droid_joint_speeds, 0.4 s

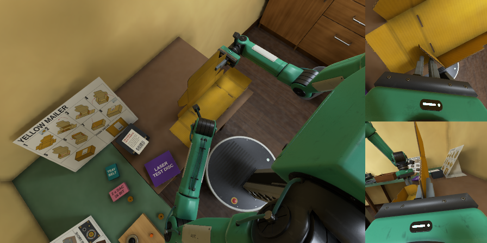R joints 11 14 -1 73 111 -94 -95, 528 -159 965, -1 99 14, 100 1 0, 3. L joints 14 32 -57 117 26 -80 26, 386 86 854, 17 -21 -96, -59 -80 7, 14. Torso joints 811. Base. Camera 267 288 1694, 24 -18 -95, -72 -70 -6

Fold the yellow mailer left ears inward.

[0.00, 0.00, 0.00, 0.00, 0.00, 0.00, 0.00, 1.00, -0.06, -0.46, 0.09, -0.26, -0.14, -0.21, 0.57, 0.87, 0.000, 0.000, 0.000, 0.000]
